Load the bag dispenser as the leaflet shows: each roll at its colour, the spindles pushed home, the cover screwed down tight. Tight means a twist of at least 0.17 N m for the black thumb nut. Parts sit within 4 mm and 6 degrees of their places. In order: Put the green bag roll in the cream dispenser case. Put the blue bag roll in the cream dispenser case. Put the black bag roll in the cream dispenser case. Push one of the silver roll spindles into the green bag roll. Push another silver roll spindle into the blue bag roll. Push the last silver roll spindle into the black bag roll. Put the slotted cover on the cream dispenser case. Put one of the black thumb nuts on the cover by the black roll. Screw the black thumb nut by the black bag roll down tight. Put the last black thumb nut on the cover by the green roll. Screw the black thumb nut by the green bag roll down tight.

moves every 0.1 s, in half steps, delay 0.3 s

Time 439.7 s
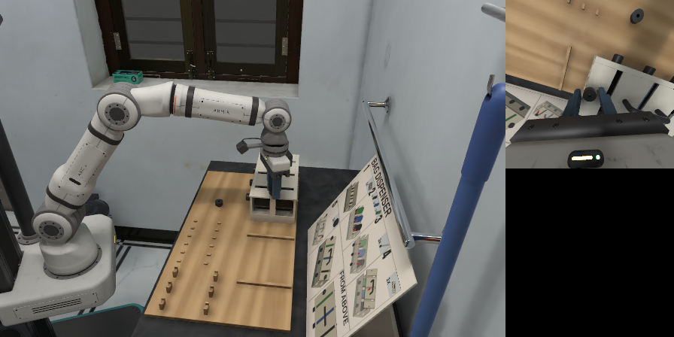C531 R517655472499600500453500588033e425589469

R500500500500388500500
R500500500500388500500
R500500500500390500500
R500498500500390500500
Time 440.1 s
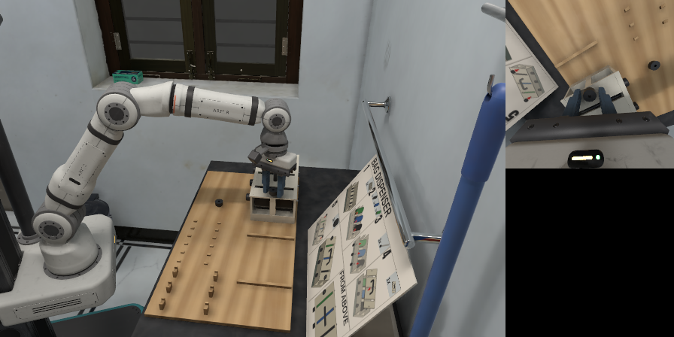C531 R516655472499600499406499535033e424589469

R500500500500390500500
R500500500500390500500
R500498500500390500500
R500498500500388500500
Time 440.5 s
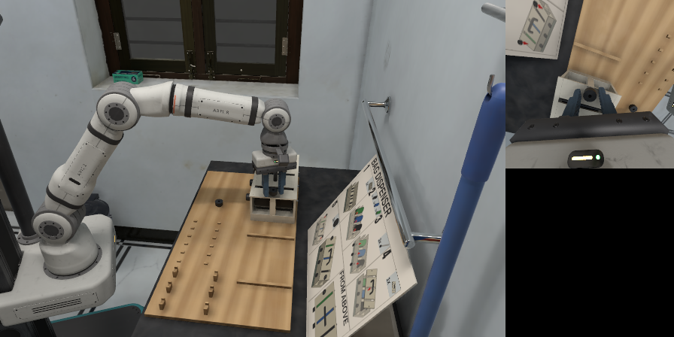C531 R516655472499600499411499454033e424589469

R500500500500388500500
R500500500500390500500
R500500500500390500500
R499500498500390500500
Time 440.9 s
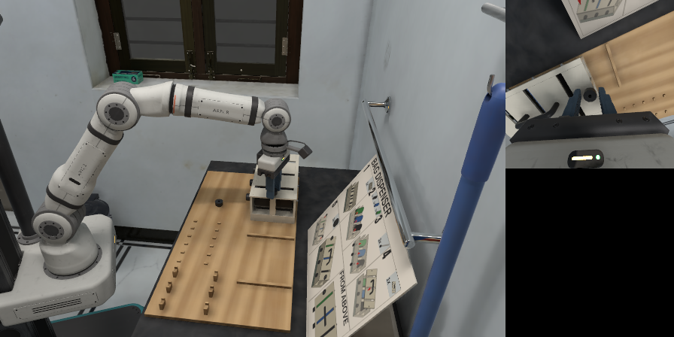C531 R517655472499600500485500401033e424589469

R499500498498390501500
R498500501498388501500
R499500503500388500500
R500500500500390500500
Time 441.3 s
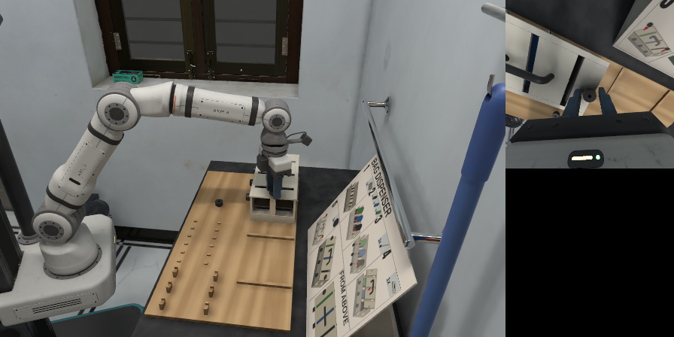C531 R516655472499600500555501416033e425589469

R500498500500390500500
R500498500500390500500
R500500500502390499500
R499500498502388499500
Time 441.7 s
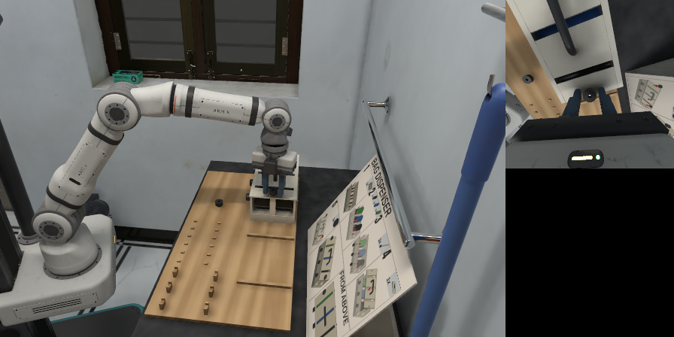C531 R516655472499600499600501495033e425589469

R500500500499388498500
R500498500499390498500
R500500500500390500500
R499500498500414500500
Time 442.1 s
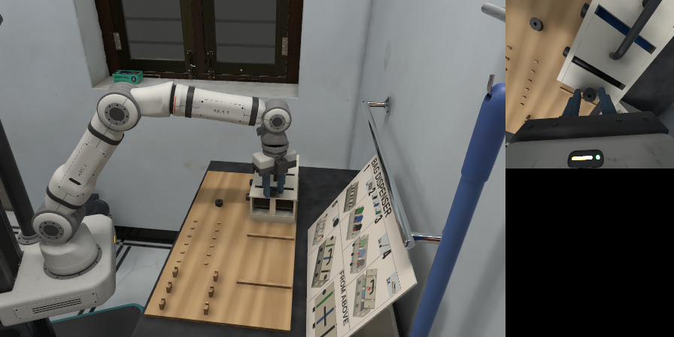C531 R516655472499600500577501563033e424589469

R500500500500458500500
hold
hold
R500500500500500500484
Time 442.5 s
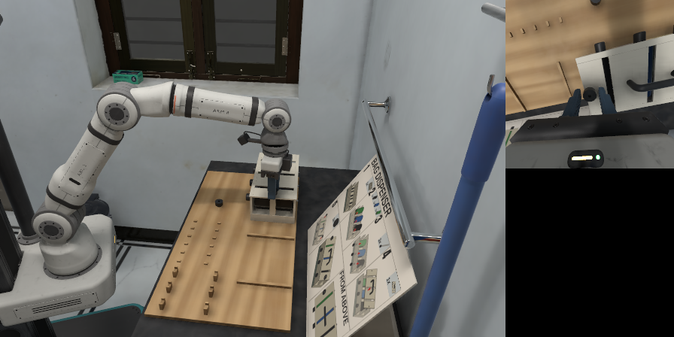C531 R516655472499600500519500598033e424589469

hold
hold
hold
hold
hold
